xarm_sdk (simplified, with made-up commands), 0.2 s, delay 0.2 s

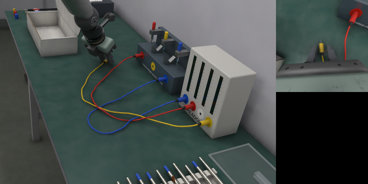R 633 330 17, 46 27 -85, 51 -86 0, 30. Camera 217 -674 565, 42 74 -53, 90 -43 12
arm.set_servo_cartesian([633.0, 330.1, 17.0, -179.9, -32.3, 30.5])
arm.set_gripper_position(235)

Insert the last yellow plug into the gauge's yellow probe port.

arm.set_servo_cartesian([633.3, 330.3, 16.1, -179.9, -32.3, 30.5])
arm.set_gripper_position(4)
